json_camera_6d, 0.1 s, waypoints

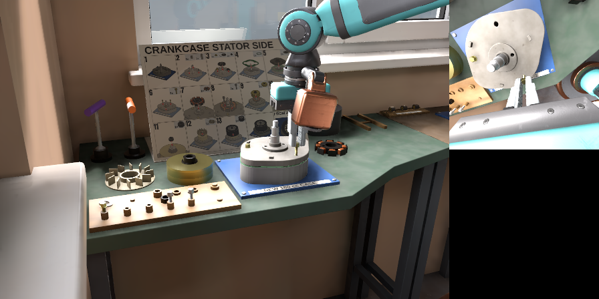R 153 -20 871, 1 93 36, 99 -7 16, 9. Base. Camera 396, -1 -93 -36
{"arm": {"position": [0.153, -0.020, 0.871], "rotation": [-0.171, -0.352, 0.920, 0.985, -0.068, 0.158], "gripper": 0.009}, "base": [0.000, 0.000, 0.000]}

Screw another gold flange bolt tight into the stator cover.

{"arm": {"position": [0.152, -0.006, 0.877], "rotation": [-0.170, -0.349, 0.922, 0.986, -0.062, 0.158], "gripper": 0.000}, "base": [0.001, 0.000, 0.000]}
